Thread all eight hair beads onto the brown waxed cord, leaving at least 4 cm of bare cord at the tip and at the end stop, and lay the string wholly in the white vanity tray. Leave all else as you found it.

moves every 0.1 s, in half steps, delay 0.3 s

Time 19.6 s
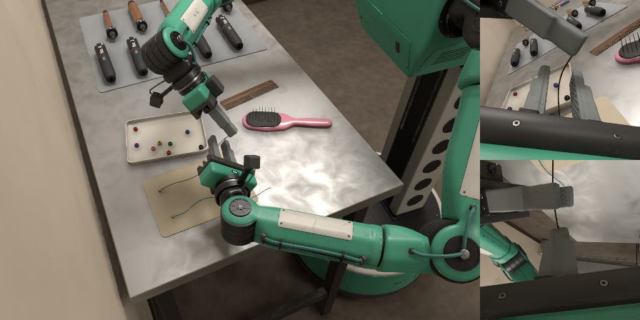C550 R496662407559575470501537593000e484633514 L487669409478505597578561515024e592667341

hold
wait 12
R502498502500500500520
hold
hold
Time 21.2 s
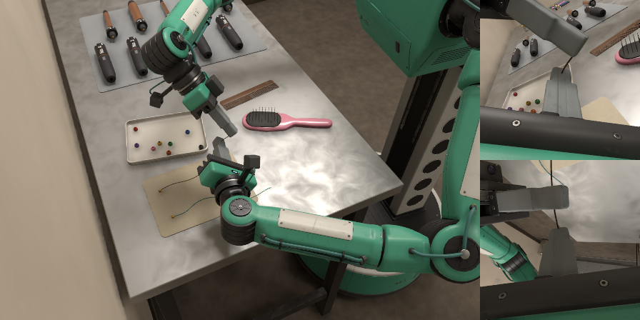C550 R496662407559575470501537593000e484633514 L487669409478505597578560515000e592667341

hold
R502496502
R495488507
R484478513
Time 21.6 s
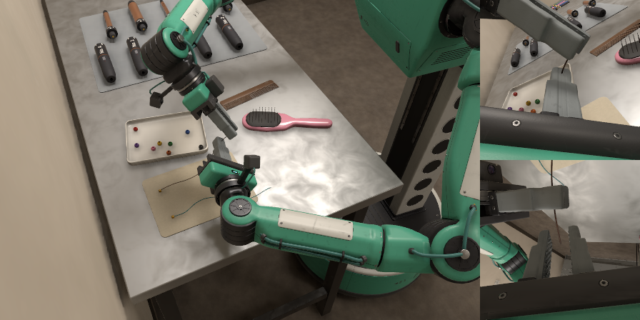C550 R496662407559575470501537593020e484633514 L487669409478505597578560515000e592667341

R459478526503498507500
R435482538508498513500
R417484547509498518500 L498498502501500492500
R410484552509496520500 L492498499503498484500
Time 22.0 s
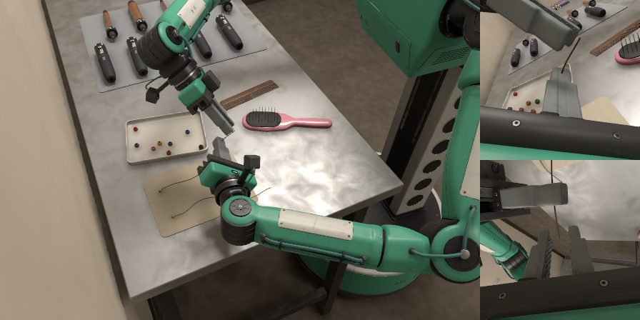C550 R491659409558576471500536593020e483631515 L487669409478505597578560515000e592667341

R406486555511496522500 L486498498506498475500
R403488557510496524504 L485498495508498467500
R406494555510496524500 L483496495508498465500
R403500557511496522500 L483494495508498465500e476482498
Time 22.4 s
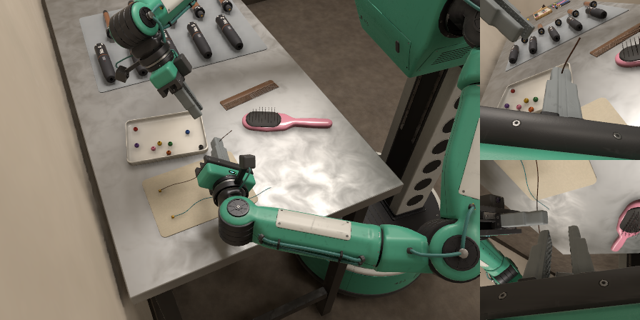C550 R474656418549584477494530595020e482624517 L486669409478505597583553516000e591666341

R406510555511496522500 L483498495508498465500
R408520554510496524500 L481498493508498467500
R415540549510496524500 L483496495507498469500e478498509
R426560544510498524500 L486496498507498473500e484508513
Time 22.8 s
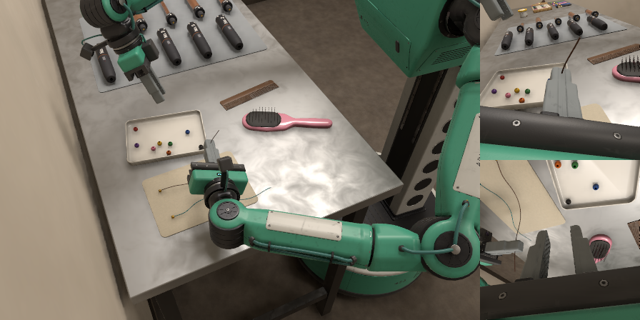C550 R452656430534593485487521597024e481616519 L481668407478505597594528520000e587663341

R443580535510498524500 L490498498504498478500e486508512
R462594524508496524500 L494498499502498486500e489502506
R482592513507496521500 L498498500501500494500
R492582509507496519500 L500498500500500498500
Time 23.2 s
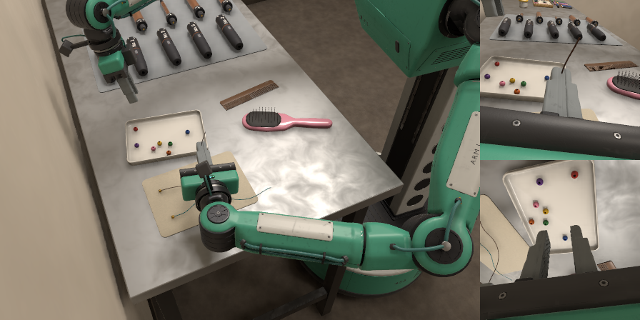C550 R434667440518598493482511598024e481615519 L478668406478505597597505522000e583662342

R497560504506498515500
R502544502504500511500
R502520502
R502506502
